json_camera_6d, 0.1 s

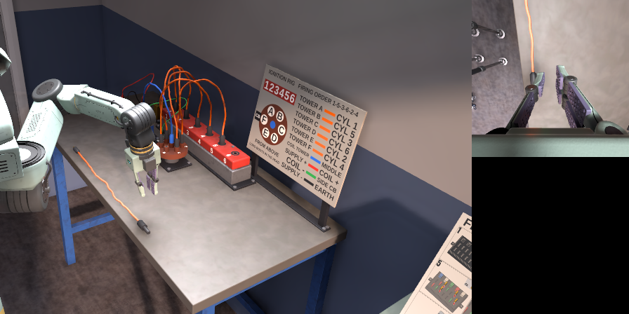R -260 92 1419, -2 78 62, 80 -36 48, 20. Base. Camera 909, 7 -87 -50
{"arm": {"position": [-0.260, 0.092, 1.419], "rotation": [-0.600, -0.507, 0.619, 0.800, -0.361, 0.480], "gripper": 0.020}, "base": [0.000, 0.000, 0.000]}

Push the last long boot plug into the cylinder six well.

{"arm": {"position": [-0.256, 0.136, 1.390], "rotation": [-0.565, -0.452, 0.690, 0.823, -0.251, 0.510], "gripper": 0.020}, "base": [0.000, 0.000, 0.000]}
